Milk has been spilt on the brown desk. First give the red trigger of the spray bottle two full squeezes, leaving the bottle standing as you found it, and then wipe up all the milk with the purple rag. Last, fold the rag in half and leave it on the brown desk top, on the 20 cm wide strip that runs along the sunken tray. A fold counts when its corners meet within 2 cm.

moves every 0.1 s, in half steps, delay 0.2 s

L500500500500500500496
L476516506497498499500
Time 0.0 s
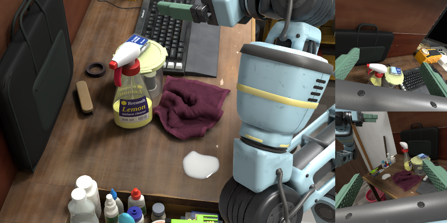C546 R590633510422508438438502579110e678690559 L507610425426530560560490579110e536657349

L442542518493494495500
L423564526490492494500
L428576526490492494500
L444588526489492492500
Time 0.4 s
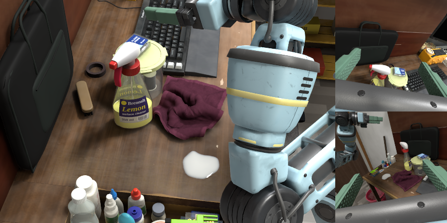C546 R590633510422508438438502579110e678690559 L499616427425534557558491581106e536658349

L461598524487492493500
L483602523487492493500e511534503
L504604520489492492500e514538504
L520606519489492492500e517540502
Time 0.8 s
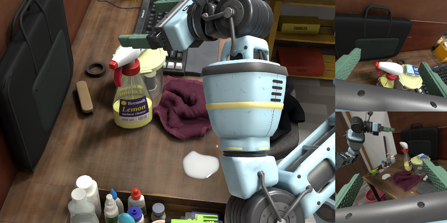C546 R590633510422508438438502579110e678690559 L488636433424542549553496585106e538663349

L531604515490492494500e522538502
L528576510493494495500e518528499
L514534504496498497500
L503506501
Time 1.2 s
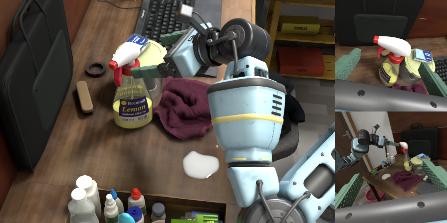C546 R590633510422508438438502579110e678690559 L493657437423549542547499588106e541672350

hold
hold
R500498500 L500500500
R500494500
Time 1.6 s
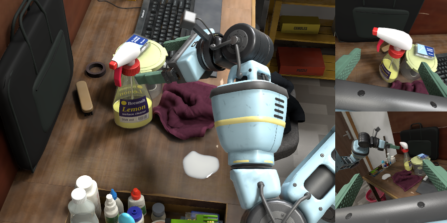C546 R590633510422508438438502579110e678690559 L494659437424550541547500588106e543673349

R500490500e504488503 L500502500e504496498
R500486500e507480501 Le510494497
R502480499e507476501 Le512494498
R502478499e506474499 L500502500e515494499
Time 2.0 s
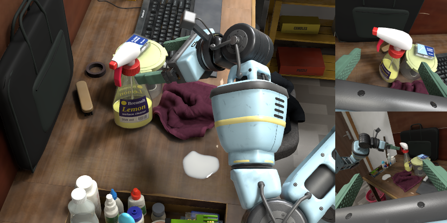C546 R590632510422508438438502579110e678688559 L494660437424550541547500588106e543673349

R500474500e504470500 Le517492498
R500470500e504466500 L500502500e519490497
R500466500e504462500 Le520488496
R500464500e506460499 Le523486496
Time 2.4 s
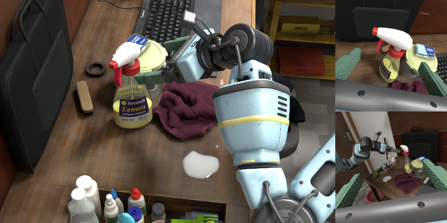C546 R590626510422508438438502579110e679682559 L494660437424550541547500588106e546671349

R500462500e506458499 Le523486496
R500458500e504456500 L499502498e523484496
R500456500e503454501 Le523482496
R500456500e503454501 L500502500e523482496
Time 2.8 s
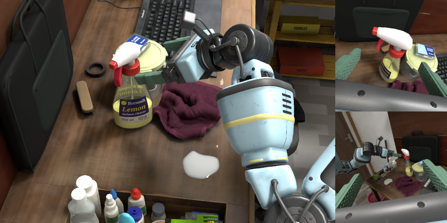C546 R591618510422508438438502579110e680674559 L494660437424550541547500588106e551668348

R500456500e502454499 Le523482496
R500456500e502454499 Le523480496
R500456500e503454501 Le523478496
R500458500501500502500e504454500 L501502497e523478496
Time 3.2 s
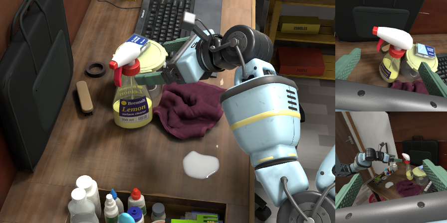C546 R591608510422508438438502579110e681664560 L494660437424550541547500588106e556664347

R500458500e504456498 Le524478498
R500460500500500500500e505456497 Le522478499
R500464500e507456496 Le522476502
R500468500e511458494 Le522476502
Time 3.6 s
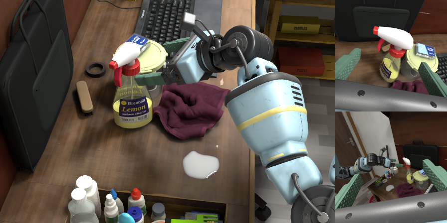C546 R591599510422508438438501578110e681654560 L494660437424550541547500588106e561660346

R500470500e511462492 Le522476502
R498474501e508468493 Le517480502
R498480501e507472496 L500500500e513484502
R500484500e506478499 Le508490502
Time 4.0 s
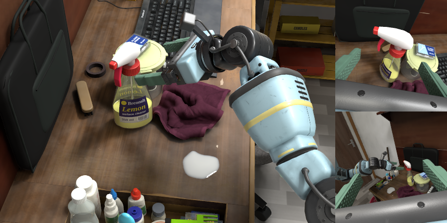C546 R591591510422508438438501578110e683645558 L494660437424550541547500588106e566655346

R500486500e504482500 L500496500
R500492500e502490499
R500496500499500498500e502494499
R500500500e501498502
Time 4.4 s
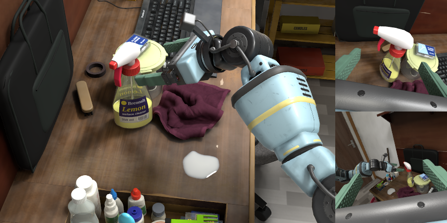C546 R590589510422508438438501578110e685640558 L494660437424550541547500588106e568652347

hold
hold
hold
L479520512498498501500
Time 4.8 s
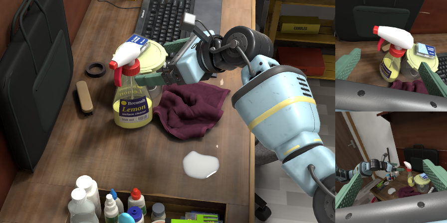C546 R590589510422508438438502578110e685639558 L494660437424550541547500588106e568652347

L459540525
L451548531500498500500
L454544528500498500500e490522544
L458536523
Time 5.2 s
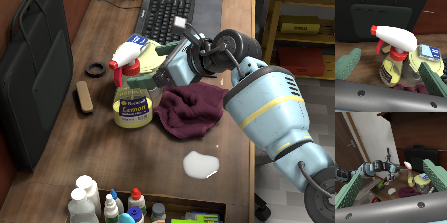C546 R590589510422508438438502578110e685639558 L488665440423550540546500589106e566653350

L461530521
L462526518
L466522517
L479512512
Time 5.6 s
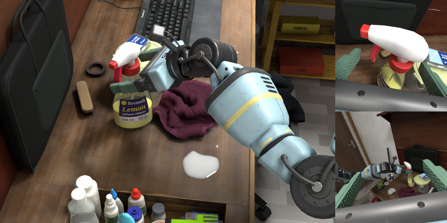C546 R590589510422508438438502578110e685639558 L479673446423550539546501589106e563657359

hold
hold
L502500499500500500460
L499500498500500500460
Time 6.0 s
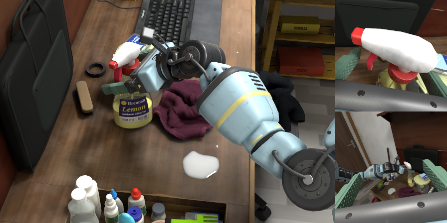C546 R590589510422508438438502578110e685639558 L475675448423550539546501589106e561657363

L500500500500500500460
L500500500500500500460
hold
hold
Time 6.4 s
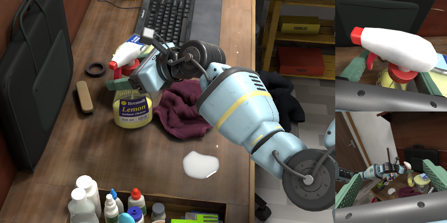C546 R590589510422508438438502578110e685639558 L475675448423550539546501589071e561657362

hold
hold
L500498500500500500520
hold
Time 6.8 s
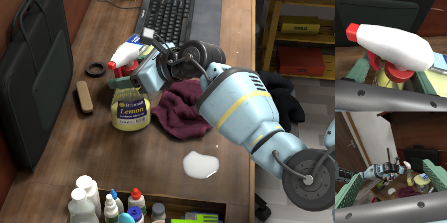C546 R590589510422508438438502578110e685639558 L475675448423550539546500589064e561657362

hold
hold
hold
hold
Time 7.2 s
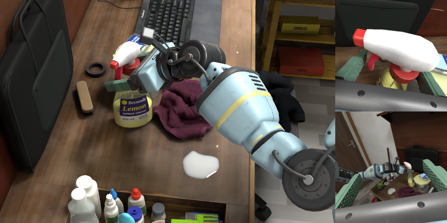C546 R590588510422508438438502578110e685639558 L475675448423550539546500589084e561657362

L500500500500500500466
hold
hold
hold
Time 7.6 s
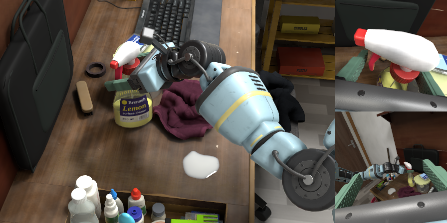C546 R590588510422508438438502578110e685639558 L475675448423550539546500589075e561657362

hold
hold
hold
hold
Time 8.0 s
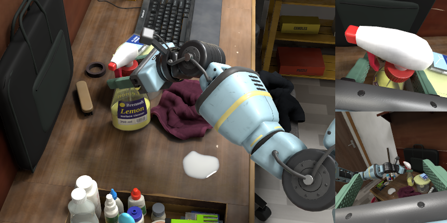C546 R590588510422508438438502578110e685639558 L475675448423550539546500589064e561657362

L500500500500500500540
hold
hold
hold
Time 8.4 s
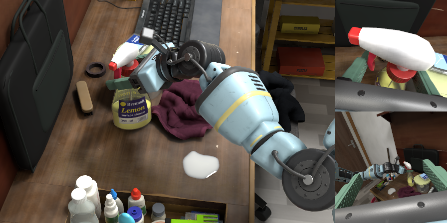C546 R590588510422508438438502578110e685639558 L475675448423550539546501589080e561657362

hold
hold
L512492493
L533478484e517500477
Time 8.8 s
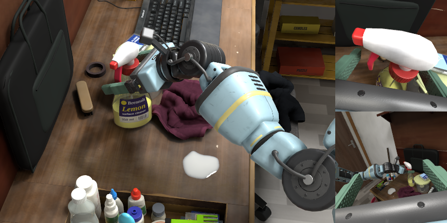C546 R590588510422508438438502578110e685639558 L475675448423550539546500589104e561657362

L547470477
L555474475
L556490474499498498500
L563516474498494496500
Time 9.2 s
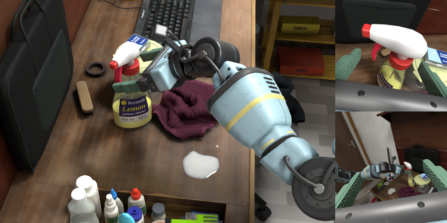C546 R590588510422508438438502578110e685639558 L483671444423550539546500589104e564657358

L568536474497492495500e558520482
L571548472496492493500e567522484
L573554471496492493500e571518484
L573556471496492493500e571516484
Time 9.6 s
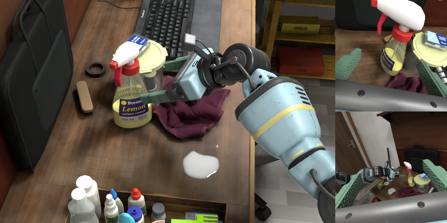C546 R590589510422508438438502578110e685639558 L497675438423553535542500591104e573658351

L574556473496492493500e572512486
L576556472496490493500e575508486
L559542479497492495500e559504491
L528520489e528502496
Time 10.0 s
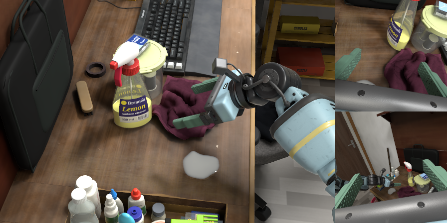C546 R590588510422508438438502578110e685639558 L513687432424558529536501593104e589661348

L504504498501500497500e506502499
R498500501 L498500501e498500501
hold
L485506506498508501460
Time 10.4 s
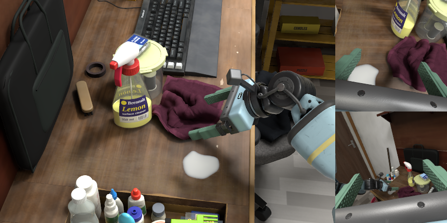C546 R590589510422508438438502578110e685639558 L519691430425560527534500594104e597662347

L458520511500522500460
L440530515500530500460
L437532514500532500460
L450532514500528500470
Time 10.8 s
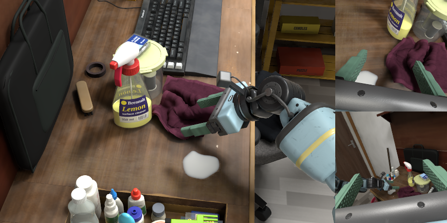C546 R590588510422508438438502578110e685639558 L513694432428560534543500590077e591660345

L468536508500518500500e464486501
L482540505500508500500e490506510
L491542505e501514515
L495542503e507516517
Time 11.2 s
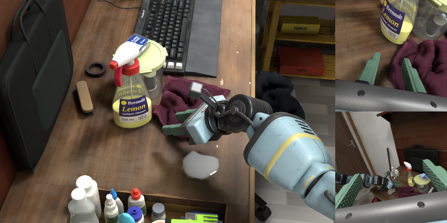C546 R590588510422508438438502578110e685639558 L504701434435560546558501582040e578653343

L495544503e508518518
L496534502500500500487e506514515
Le504506507
L500502500500500500476
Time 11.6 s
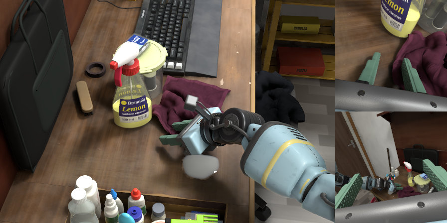C546 R590589510422508438438502578110e685639558 L502711435435560546558501581040e579657346

hold
L500502500499500498486
hold
L499500498
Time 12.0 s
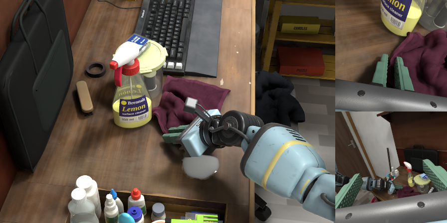C546 R590588510422508438438502578110e685639558 L502711435435560547558501581007e579658347

hold
L500500500
hold
hold
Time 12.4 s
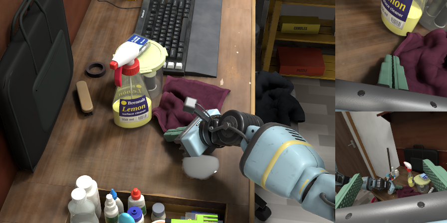C546 R590589510422508438438502578110e685639558 L502711435435560546558501581002e579657347

L500494500500500500533
L502488499
L504480500500496500500
L506476499500492500500
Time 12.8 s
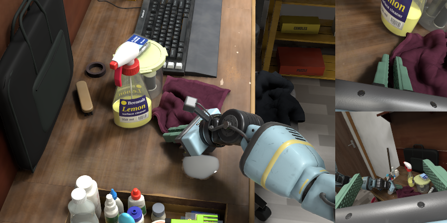C546 R590588510422508438438502578110e685639558 L502710435435560546558501581018e579657347

L508474498500490500500
L510476497500492500500
L506484499
L502494499500498500500
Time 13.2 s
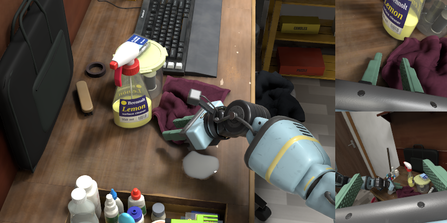C546 R590588510422508438438502578110e685639558 L504705435433561543554501584035e580657346

hold
hold
L494516501500500500504e508510510
L490532503
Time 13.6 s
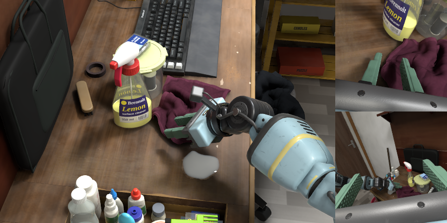C546 R590588510422508438438502578110e685639558 L504704434432561542553500585035e581657346

L492538502
L496536502500500500487
L500522500
L502506499500500500475
